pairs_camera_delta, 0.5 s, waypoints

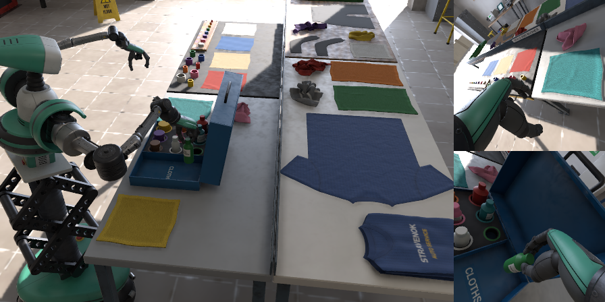R -163 -46 1795, 0 82 58, 88 -28 39, 17, tips 15 30 124, 24 61 125, 6 64 125, -10 43 55, -22 42 51. L -458 -441 2268, 0 81 58, -86 30 -42, 66, tips 15 -6 125, 23 -88 126, 6 -87 126, -10 -40 66, -22 -39 59. Base. Camera 2002, 0 -81 -58

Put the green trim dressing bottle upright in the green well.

R: position x=+22 y=-66 z=+116 rotation rx=+0.1 ry=-4.6 rz=-3.3 grip=-15 thumb thumb_x=+1 thumb_y=+15 thumb_z=-5 index index_x=-1 index_y=-7 index_z=-2 middle middle_x=+0 middle_y=-8 middle_z=-3 ring ring_x=+0 ring_y=+0 ring_z=+0 little little_x=+1 little_y=-1 little_z=+1 | L: position x=+0 y=+0 z=+0 rotation rx=-0.1 ry=+0.0 rz=+0.0 grip=+1 thumb thumb_x=+0 thumb_y=+0 thumb_z=+0 index index_x=+0 index_y=+0 index_z=+0 middle middle_x=+0 middle_y=+0 middle_z=+0 ring ring_x=+0 ring_y=+0 ring_z=+0 little little_x=+0 little_y=+0 little_z=+0 | base forward=+0 left=+0 turn_left=+0.0
